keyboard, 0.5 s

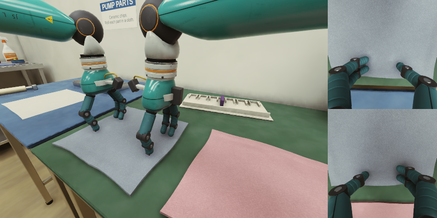R -11 198 259, -4 100 3, 51 -1 86, 61, tips 0 -39 146, 12 39 147, -12 40 146. L -168 198 349, 4 100 -2, -52 1 -85, 61, tips 0 40 145, 12 -38 146, -12 -38 146. Base. Head 23 25. Camera 216, 0 42 91, 100 0 0

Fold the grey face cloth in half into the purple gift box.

R> x58 thumb 0 24 -5 index 0 -22 -4 middle 0 -23 -4 L> r4 x61 thumb 0 -28 -9 index 0 24 -5 middle 0 24 -6
